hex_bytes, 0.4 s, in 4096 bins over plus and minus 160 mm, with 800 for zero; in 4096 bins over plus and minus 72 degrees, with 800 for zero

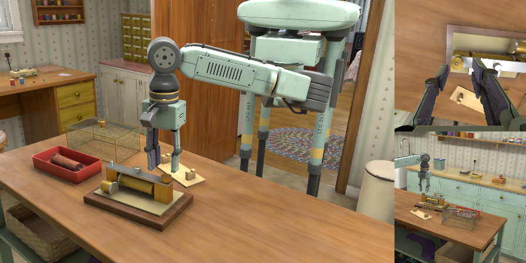R -67 360 725, 0 100 0, -92 0 38, 41. Base. Camera 1331, 1 36 93, 100 -2 0

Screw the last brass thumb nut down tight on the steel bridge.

5A8A9B7CF7FC7F6539A88800800800
